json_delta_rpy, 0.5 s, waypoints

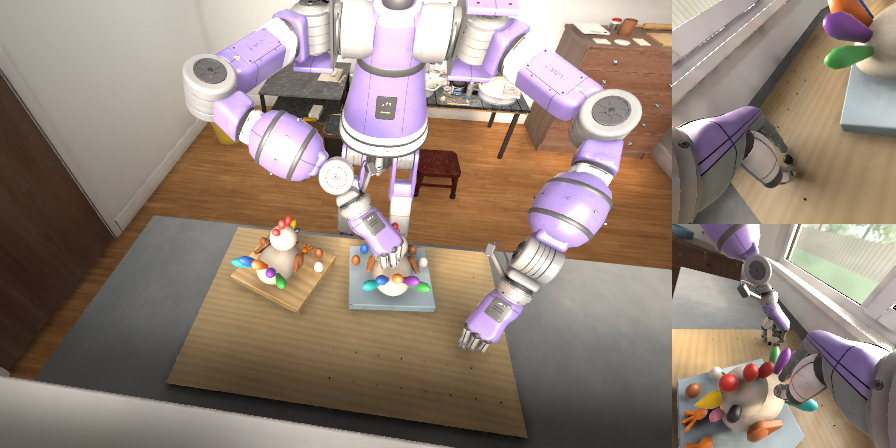R 432 38 136, -7 19 -98, 69 71 9, 0, tips 15 36 124, 16 58 126, 6 44 74, -10 40 66. L 533 230 23, 0 -1 -100, -79 61 0, 13, tips 15 -27 124, 16 -67 125, 7 -44 73, -10 -40 65. Base. Camera 911 -11 728, -69 -10 -72, -14 99 0

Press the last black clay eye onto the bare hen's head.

{"right": {"position": {"x": 0.1, "y": 0.0, "z": -0.2}, "thumb": {"thumb_x": -0.1, "thumb_y": 0.1, "thumb_z": 0.0}, "index": {"index_x": -0.1, "index_y": -0.1, "index_z": 0.0}, "middle": {"middle_x": 0.0, "middle_y": 0.0, "middle_z": 0.1}, "ring": {"ring_x": 0.0, "ring_y": 0.0, "ring_z": -0.2}}, "left": {"position": {"x": 0.0, "y": 0.2, "z": -0.3}, "grip": 0.03, "thumb": {"thumb_x": 0.0, "thumb_y": -6.3, "thumb_z": -0.8}, "index": {"index_x": 0.1, "index_y": 6.7, "index_z": -1.0}, "middle": {"middle_x": -0.1, "middle_y": -0.1, "middle_z": -5.8}, "ring": {"ring_x": 0.0, "ring_y": -0.6, "ring_z": -5.3}}, "base": {"forward": 0.1, "left": -0.1, "turn_left": 0.0}}
